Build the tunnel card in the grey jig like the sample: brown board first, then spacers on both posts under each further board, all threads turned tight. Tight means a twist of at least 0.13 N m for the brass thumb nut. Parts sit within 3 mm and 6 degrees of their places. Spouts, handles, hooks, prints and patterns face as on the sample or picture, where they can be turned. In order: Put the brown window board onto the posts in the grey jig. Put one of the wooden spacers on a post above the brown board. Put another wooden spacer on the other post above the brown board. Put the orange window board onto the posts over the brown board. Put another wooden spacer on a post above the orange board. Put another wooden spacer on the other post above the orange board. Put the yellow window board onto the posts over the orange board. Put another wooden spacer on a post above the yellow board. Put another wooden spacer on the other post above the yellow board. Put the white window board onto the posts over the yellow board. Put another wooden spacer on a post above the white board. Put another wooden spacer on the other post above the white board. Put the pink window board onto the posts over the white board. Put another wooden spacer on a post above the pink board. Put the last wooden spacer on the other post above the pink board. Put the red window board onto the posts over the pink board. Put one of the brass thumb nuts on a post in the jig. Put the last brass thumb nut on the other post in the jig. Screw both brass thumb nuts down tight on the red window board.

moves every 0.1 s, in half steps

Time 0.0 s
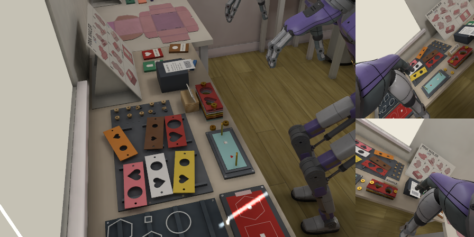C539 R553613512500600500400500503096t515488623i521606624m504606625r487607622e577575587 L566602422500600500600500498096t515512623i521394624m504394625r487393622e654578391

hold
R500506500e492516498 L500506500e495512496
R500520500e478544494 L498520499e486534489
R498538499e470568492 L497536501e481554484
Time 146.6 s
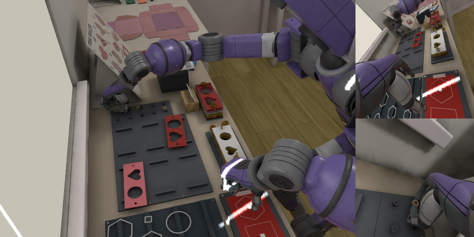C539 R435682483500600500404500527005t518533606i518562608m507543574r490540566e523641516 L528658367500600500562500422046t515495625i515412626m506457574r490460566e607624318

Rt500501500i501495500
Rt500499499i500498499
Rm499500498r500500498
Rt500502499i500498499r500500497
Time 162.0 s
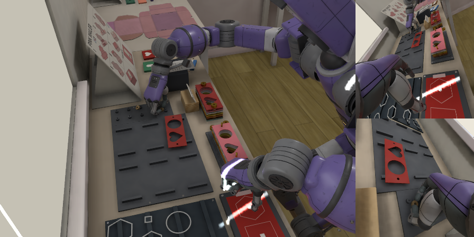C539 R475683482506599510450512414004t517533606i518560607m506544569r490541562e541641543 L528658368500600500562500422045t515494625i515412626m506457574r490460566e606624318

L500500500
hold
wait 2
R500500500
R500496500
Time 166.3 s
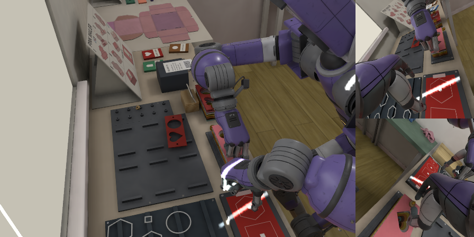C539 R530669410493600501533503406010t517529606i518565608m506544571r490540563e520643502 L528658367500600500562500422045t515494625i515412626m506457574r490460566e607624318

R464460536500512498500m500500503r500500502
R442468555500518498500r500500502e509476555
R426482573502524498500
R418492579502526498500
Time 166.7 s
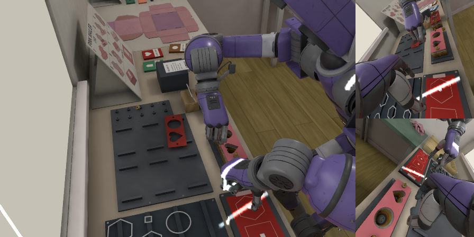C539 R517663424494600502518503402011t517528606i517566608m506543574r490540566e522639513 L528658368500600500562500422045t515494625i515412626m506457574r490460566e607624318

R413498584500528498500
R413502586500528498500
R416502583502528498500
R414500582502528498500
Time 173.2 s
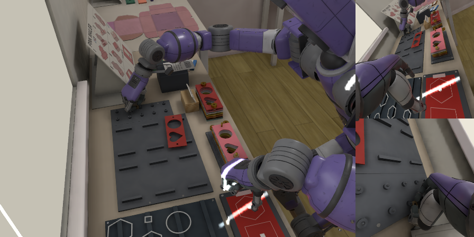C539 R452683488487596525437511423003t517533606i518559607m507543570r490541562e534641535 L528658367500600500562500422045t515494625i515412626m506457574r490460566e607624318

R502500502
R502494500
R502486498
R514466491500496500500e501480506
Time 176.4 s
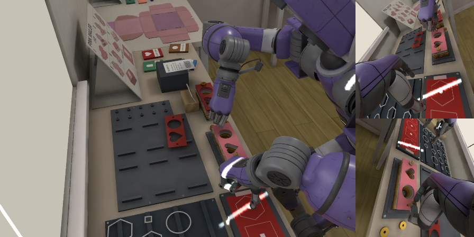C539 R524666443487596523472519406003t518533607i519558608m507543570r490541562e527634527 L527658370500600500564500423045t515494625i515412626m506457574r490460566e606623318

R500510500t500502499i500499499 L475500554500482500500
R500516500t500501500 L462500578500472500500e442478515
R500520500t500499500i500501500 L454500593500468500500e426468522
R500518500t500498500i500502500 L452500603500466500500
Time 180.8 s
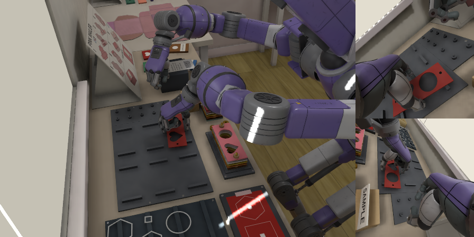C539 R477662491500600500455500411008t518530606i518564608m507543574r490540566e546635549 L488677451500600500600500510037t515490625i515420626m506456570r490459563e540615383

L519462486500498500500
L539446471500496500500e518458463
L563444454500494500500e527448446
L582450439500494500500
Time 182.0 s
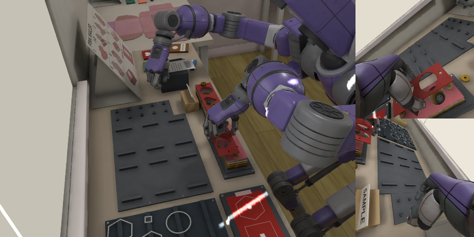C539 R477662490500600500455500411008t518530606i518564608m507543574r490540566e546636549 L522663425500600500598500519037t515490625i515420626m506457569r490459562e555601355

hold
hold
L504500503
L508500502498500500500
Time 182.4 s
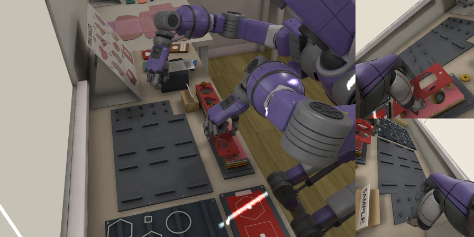C539 R477662490500600500455500411008t518530606i518564608m507543574r490540566e546636549 L522663425500600500598500519037t515490625i515420626m506457569r490459562e554601356

L518500504
L525500505496500499500
L524500505
L516502503
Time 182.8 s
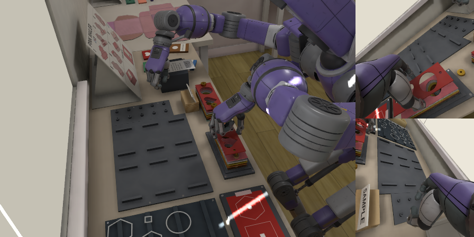C539 R477662490500600500455500411008t518530606i518564608m507543574r490540566e546636549 L526663426500600498598500519037t515490625i515420626m506457569r490459562e554600357

L510506502
L504510501
L500514500
L500514500
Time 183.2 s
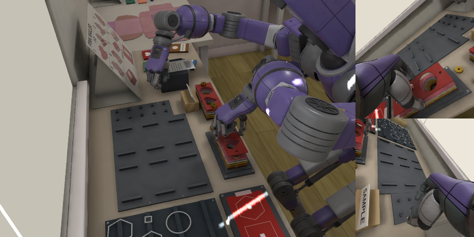C539 R477662490500600500455500411008t518530606i518564608m507543574r490540566e546636549 L528665426500600498598500519037t515490625i515420626m506457569r490459562e553601358

L500510500
L500506500
hold
hold
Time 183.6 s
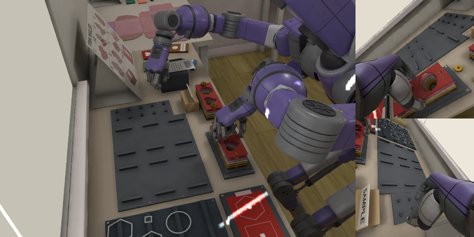C539 R477662490500600500455500411008t518530606i518564608m507543574r490540566e546636549 L528667426501600498598500519037t515490625i515420626m506457569r490459562e553602358

hold
L500504500t500498500i500502500
L500506498t500499500i500501500
Lt500501500i500499500
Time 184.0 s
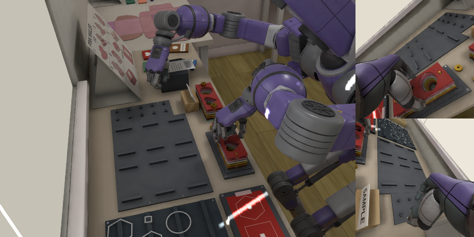C539 R477662490500600500455500411008t518530606i518564608m507543574r490540566e546636549 L528667426500600498598500519037t515491625i515420626m506457569r490459562e552603358

Lt500502500i500498500
L500498500t500503500i500497500
L500492500t500503500i500497500
L500478500t500503500i500494500m500500502r500501502
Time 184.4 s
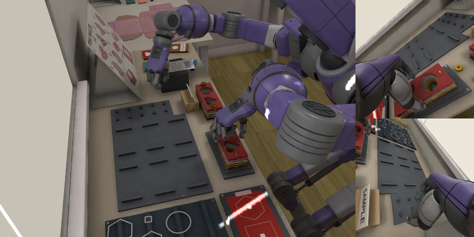C539 R477662490500600500455500411008t518530606i518564608m507543574r490540566e546636549 L528667426501600498598500519041t515493625i515417626m506457569r490459562e553602358

L500466500t500501500m500500503r500501503e512476500
L500470500m500500504
L500480500r500500502
hold
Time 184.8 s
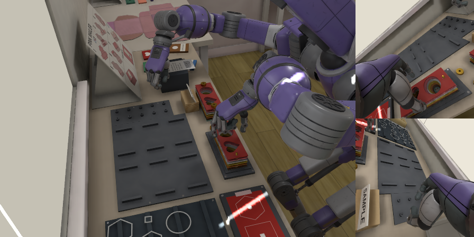C539 R477662490500600500455500411008t518530606i518564608m507543574r490540566e546635549 L528661426501600498598500519045t515494625i515412626m506457573r490460565e555599357

Lm500500501
hold
hold
R505500497500498502500t500498500i500502500
R513500488500492502500
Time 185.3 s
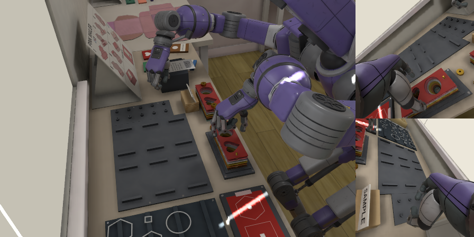C539 R478662490499600500456500410010t518529606i518565608m507543574r490540566e546636549 L528661426501600498598500519045t515494625i515412626m506457574r490460566e555598357

R530500472500478500500i500501500
R550500455502464500500
R570500439502450502500
R585500425499440504500 L500498500
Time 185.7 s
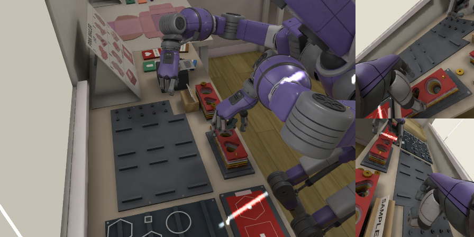C539 R490662479498600501485500401011t518528606i518566608m507543574r490540566e545637548 L528661426501600498598500519045t515494625i515412626m506457574r490460566e555598357

R592500419499436504500e483504484
R593500417500436502500
R587500422500436502500
R582500429500436502500
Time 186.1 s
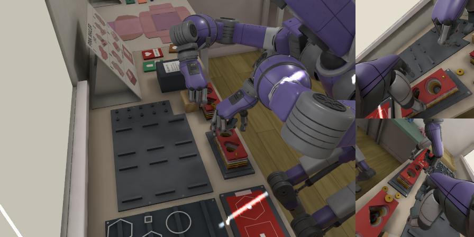C539 R508662463495600499528500404011t518528606i518566608m507543574r490540566e539638543 L528660426501600498598500519045t515494625i515412626m506457574r490460566e555598357

R565500444498436502500
R545500460497434504500
R525500479498436502500e468504455
R510500490496436501500e470500455
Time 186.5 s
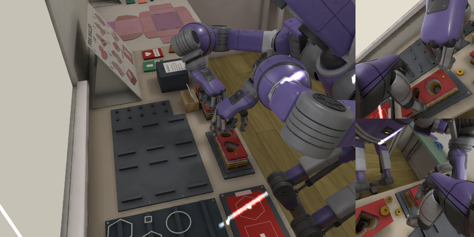C539 R519662454494600494575500433011t518528606i518566608m507543574r490540566e531640532 L528660426500600498598500519045t515494625i515412626m506457574r490460566e555598357

R502508498496436501500
R500518500498436502500
R502534500498436502500e481506461
R502548500498438502500e487490475
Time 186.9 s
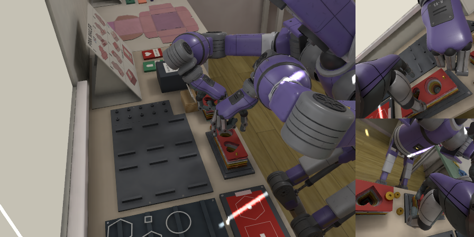C539 R519667454498599489597500476011t518528606i518566608m507543574r490540566e526642523 L528660426500600498598500519045t515494625i515412626m506457574r490460566e555598357

R500550500498448502500e489482482
R500546500498458502500e492484488
R500532500498474500500e495492493
R500516500498488500500
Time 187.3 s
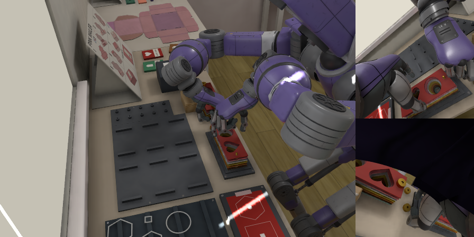C539 R519676453501599487600500503011t518528606i518566608m507543574r490540566e525639520 L528660426501600498598500519045t515494625i515412626m506457574r490460566e555599357

R500506500500494500500
hold
R500500500
hold
hold
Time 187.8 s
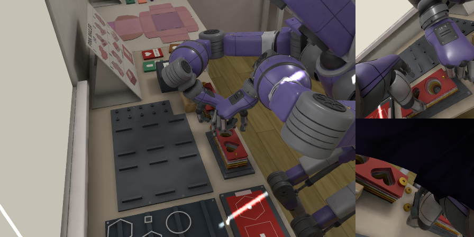C539 R519676454501599487600500505011t518528606i518566608m507543574r490540566e524639519 L528660426501600498598500519045t515494625i515412626m506457574r490460566e555598357

R500504500
R500508500
R500516500
R500524500
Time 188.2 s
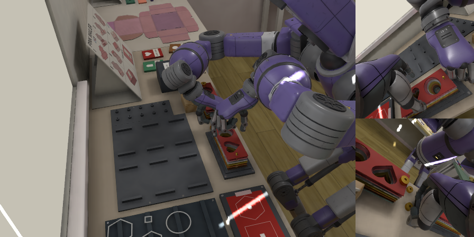C539 R519679454501599487600500505011t518528606i518566608m507543574r490540566e525640519 L528660426501600498598500519045t515494625i515412626m506457574r490460566e555598357

R500528500
R500528500
R500520500
R500510500t500502500i500497500
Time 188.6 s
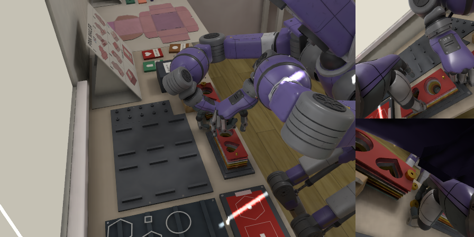C539 R519684454501599487600500505011t518528606i518566608m507543574r490540566e525643519 L528660426501600498598500519045t515494625i515412626m506457574r490460566e555599357

R500506500t500505500i501495500
Ri501495500
Rt500501500i500499500
Rt500500499i500498499
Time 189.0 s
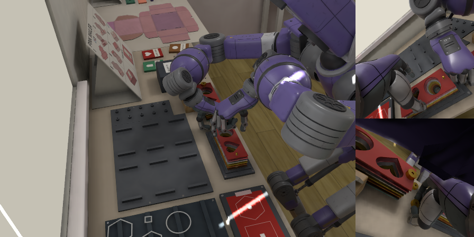C539 R519684454501599487600500505007t518531606i518563608m507543574r490540566e525643519 L528660426501600498598500519045t515494625i515412626m506457574r490460566e555598357

Rt500503498i500496498m500500497r500500497
Rt500505498i501494497
Rm500500497r500500497
Rt500506498i501494497m500500497r500500497
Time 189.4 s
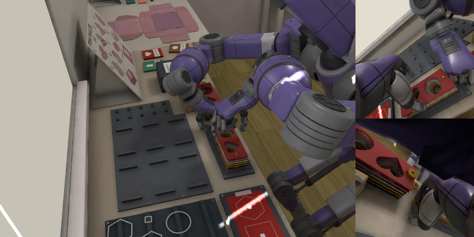C539 R519684454501599487600500505006t518531606i518562607m507543570r490540563e525643519 L528660426501600498598500519045t515494625i515412626m506457574r490460566e555598357

Rt501505498i501495498m500500497
Rm500500497r500500497 Lt500502500i500497500
Rm500500497r500501497 Lt500508500i500491500
Rt500504499i501494498m500500497 Lt500513499i500486499
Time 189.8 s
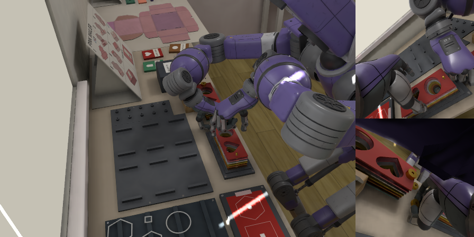C539 R519684454501599487600500505006t518532606i518562608m507543566r490541559e525643519 L528660426501600498598500519054t515500625i515405626m506457574r490460566e555598357

Rm500500497r500501498 Lt500514498i500487498
Lt500510498
Rm500501498r500501498 Li500497499
hold
Lt500501500
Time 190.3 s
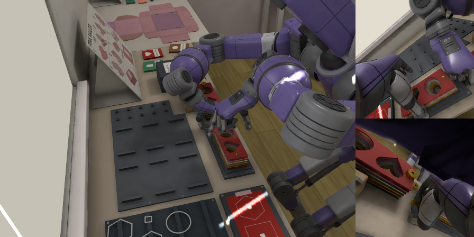C539 R519684454501599487600500505006t518532606i518562608m507544563r490542556e525643519 L528660426501600498598500519072t515512623i515395624m506457574r490460566e555598357

hold
Rt499502499i500496498m500501500
Ri500497499m500500502r500500501
Rm500500503r500500502 Lt500492502i500502501
L500500502t500487502i500508502
R500498500m500500502r500499502 Lt500485500i500511501
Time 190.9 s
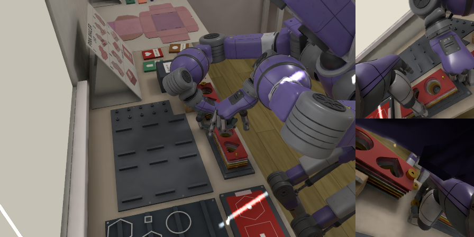C539 R519684454501599487600500505007t518532606i518562608m507544566r490542558e525643519 L528660426501600498598500519059t515502625i515400625m506457574r490460566e555598357

R498494500 L501500506t500489496i500512500
R496486501500502500500 L502500511500502500500t500491491i500511494
R483466505500510500500 L501500516500506500500t501489484i500512486
R465448509500520500500 L501500523500508500500t501490486i501511483
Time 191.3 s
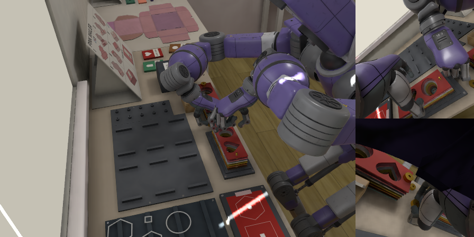C539 R517679454500599487600500499007t518532606i518562608m507544567r490541559e525642520 L528660429500600498599500517034t516487612i515419615m506457574r490460566e554598359

R438436516500534502500e498462508 L502500531500508500500t501489491i501510489
R414430523500548500500e498456508 L503502537500510500500t500489497i501510496
R407436526500556500500e501464506 L501502543502512500500t501489499i501510499
R412446523500562502500t501502499i501496498e501470506 L502504549502514500500t500501499i500501499
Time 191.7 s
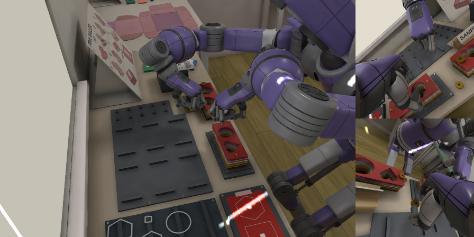C539 R501666459496599488595499468007t518532606i518562608m507544567r490541559e525634521 L529661436500600498600500510017t517475607i517430608m506457574r490460566e551598365

R433466517500564502500t501503499i501495498m500500499e507480518 L504508552502514500500t500500499i500502499m500500498r500500498
R459486512500564500500i501494497m500500498r500501499e514492531 L505512554502514500500t500502500i501503500m499500500r500500501
R480496506500564502500t500504498m500500497r500501498 L504516552502514500500t500498500m500500501r500500501
R493500503500564502500t500502499i501496498 L503520547502514500500t500496501i500503501m500500501
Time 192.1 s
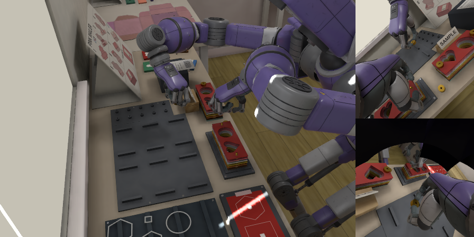C539 R490661461490599492564500423007t518532606i518562608m507544564r490542557e528631527 L530664449500600499600500498015t517476606i518433607m506457574r490460566e547600374

R498500502500562500500t500503499 L504524542502512500500t500498500i500501500
R500500500500564500500t500504499i501495498 L503528537502510500500t500496499i500503499m500500498r500500498e487512532
R500500500500564500500t500503499i501496498 L502528531502508500500t500499500i500501500m500499500r500501500e490510529
R502500502500560500500t500504498i501495497 L501528523500506500500t500499499i500502499m500499500r500500499
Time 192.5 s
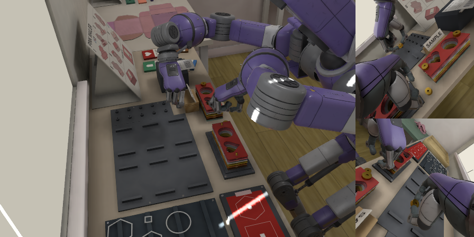C539 R490661462487599498521501402007t518531606i518562608m507544564r490542557e534631537 L530670457500600500600500491011t517472606i518435607m506456573r490460565e544603381

R500500500498552500500r500501499 L501528515500504500500t501500500i500499500m500500501r500500501
R500500500498542500500t500505498i501494497m500501499 L500524510
R500500500500526500500 L501520504502502500500t500500501i500499501
R500500500500514502500t499502499i500496498 L502518502
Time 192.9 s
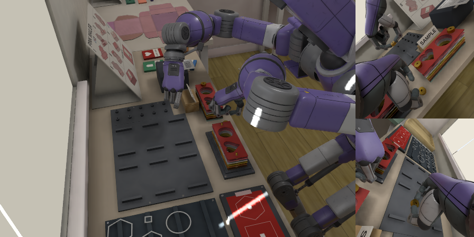C539 R490661462487599501494500400007t518532606i518562608m507545563r490543556e538631542 L530675459500600500599500489011t517472606i518434608m506456574r490460566e542606384

R500500500i500497499m500499501r500499501 L500514500
Rm500499503r500499502 L500508500
L500504500
Rm500500502r500499502
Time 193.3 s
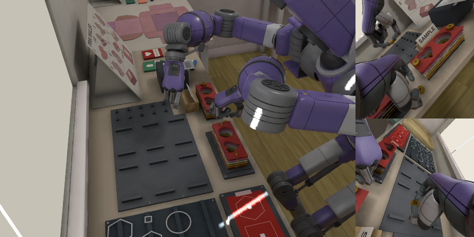C539 R490661462487599501493500400007t518532606i518562608m507544566r490542559e539631542 L530676459500600500599500489011t517472607i518434608m506456574r490460566e542607384

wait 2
L500502500
L500508498
L500518498
L498524500
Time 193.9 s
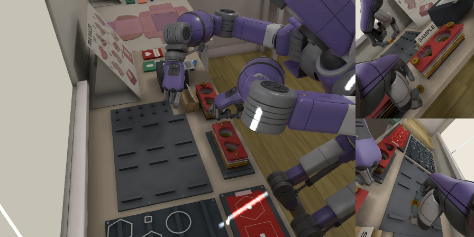C539 R490661462487599501493500400007t518532606i518562608m507544566r490542559e539631542 L530678458500600500599500489011t517472607i518434608m506456574r490460566e541609384

L500528500
L500526500
L500520500e498506508
Re500492500 L500510500t500497500i500503500
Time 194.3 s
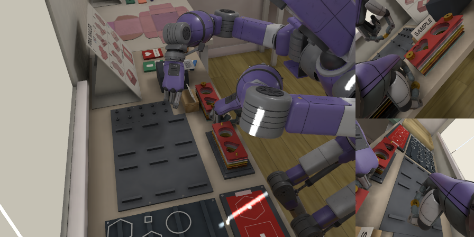C539 R490661462487599501493500400007t518532606i518562608m507544566r490542559e538631542 L530684459500600500599500489011t517472607i518434608m506456574r490460566e540612385

L500504500t500495500i500505500
L500504500i500505500
Lt500499500i500501500
Lt500500499i500502499r500500499
Lt501497498i501504498m500500497r500500497
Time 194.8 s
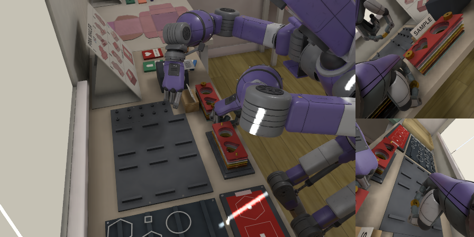C539 R490661462487599501493500400007t518532606i518562608m507544566r490542559e539630543 L530684459500600500599500489007t517469607i518437608m506457574r490460566e540612385

Lt501495497i501506497
Lm500500497r500500497
Lt500494498i501506498m500500497r500500497
Lm500500497
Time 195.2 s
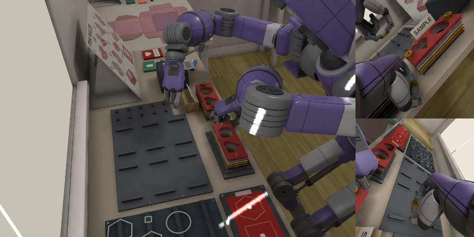C539 R490661462487599501493500400007t518532606i518562608m507544566r490542559e539630543 L530685459500600500599500489006t518468606i518438607m506457570r490460562e540612385

L500498500m500500497r500500497
Lm500500497
L500494500m500500497r500499497
L500486500
